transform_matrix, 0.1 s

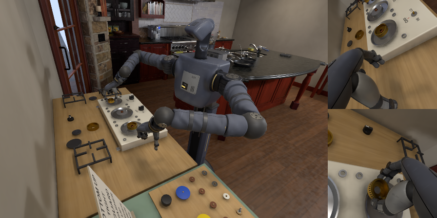R 432 -415 99, 1 0 -100, 79 -61 0, 39, tips 16 19 125, 24 74 125, 6 73 125, -10 43 56, -22 42 51. L 514 123 127, 0 0 -100, 5 100 0, 80, tips 15 1 124, 24 -94 125, 6 -94 125, -10 -40 66, -21 -39 60. Base. Camera 885 586 645, -60 -62 -50, -74 67 5
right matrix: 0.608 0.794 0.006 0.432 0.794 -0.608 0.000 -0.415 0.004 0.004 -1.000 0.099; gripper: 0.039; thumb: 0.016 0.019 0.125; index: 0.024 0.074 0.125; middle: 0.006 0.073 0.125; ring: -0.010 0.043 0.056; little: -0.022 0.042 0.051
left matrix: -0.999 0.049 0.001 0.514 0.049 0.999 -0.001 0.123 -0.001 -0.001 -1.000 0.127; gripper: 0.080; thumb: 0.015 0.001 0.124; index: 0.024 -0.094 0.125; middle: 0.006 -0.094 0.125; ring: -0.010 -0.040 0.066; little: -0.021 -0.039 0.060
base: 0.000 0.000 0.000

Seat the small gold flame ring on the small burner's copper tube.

right matrix: 0.777 0.630 -0.002 0.407 0.630 -0.777 -0.005 -0.438 -0.005 0.002 -1.000 0.099; gripper: 0.024; thumb: 0.018 0.038 0.121; index: 0.023 0.064 0.124; middle: 0.006 0.065 0.122; little: -0.021 0.041 0.051
left matrix: -0.999 0.049 0.002 0.514 0.049 0.999 -0.001 0.123 -0.002 -0.001 -1.000 0.127; middle: 0.006 -0.095 0.125; little: -0.021 -0.039 0.059
